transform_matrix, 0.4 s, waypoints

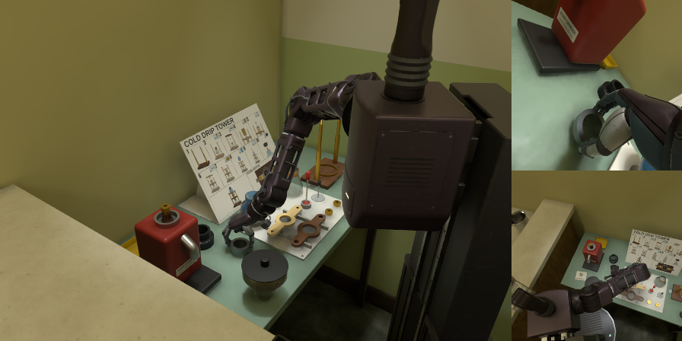R 359 -330 34, -1 0 -100, 99 -11 -1, 53, tips 13 5 105, 20 70 105, 5 71 105, -9 36 47, -18 35 43. Base. Camera 241 658 860, 6 -86 -50, -100 -7 0
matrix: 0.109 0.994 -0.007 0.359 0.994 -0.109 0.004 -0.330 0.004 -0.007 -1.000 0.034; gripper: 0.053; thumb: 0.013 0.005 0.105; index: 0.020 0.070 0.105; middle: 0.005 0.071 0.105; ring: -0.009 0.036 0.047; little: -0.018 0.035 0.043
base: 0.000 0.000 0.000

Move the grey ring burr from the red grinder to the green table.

matrix: 0.114 0.993 -0.006 0.360 0.993 -0.114 -0.002 -0.330 -0.002 -0.006 -1.000 0.027; gripper: 0.038; thumb: 0.014 0.029 0.102; index: 0.019 0.059 0.104; middle: 0.006 0.058 0.102; ring: -0.009 0.036 0.046; little: -0.018 0.034 0.043
